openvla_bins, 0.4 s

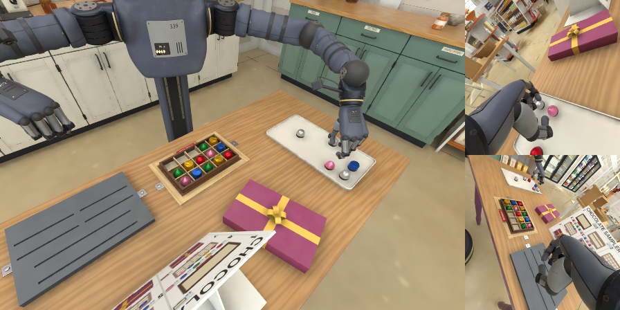R -386 -42 481, -4 69 72, 98 16 -10, 0, tips 17 35 107, 18 58 108, 7 43 74, -10 40 66, -21 39 60. L 313 -14 667, -4 69 72, -2 -72 69, 21, tips 17 -22 107, 17 -72 108, 6 -43 74, -10 -40 66, -21 -39 59. Base. Camera 515, 4 -69 -72

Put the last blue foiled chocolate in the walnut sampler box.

128 128 128 128 128 128 3 128 128 128 128 128 128 128 128 128 128 128 128 128 128 128 180 147 139 128 125 126 56 128 128 128 128 128 128 128 128 128 128 128 128 128 128 128 128 128 128
